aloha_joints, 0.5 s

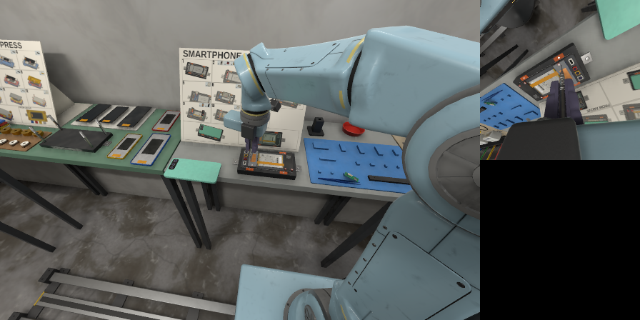R joints -11 5 24 103 -27 87 -151, 386 212 100, 0 0 -100, 33 95 0, 7. Torso joints 258. Base. Head 8 46. Camera 20 196 427, 69 10 -72, 14 -99 0
[-0.192, 0.084, 0.414, 1.794, -0.477, 1.517, -2.637, 0.10, 0.258, 0.000, 0.000, 0.000, 0.141, 0.802]

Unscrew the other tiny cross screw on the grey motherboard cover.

[-0.206, 0.082, 0.402, 1.784, -0.480, 1.532, -2.414, 0.00, 0.258, 0.000, 0.000, 0.000, 0.140, 0.802]
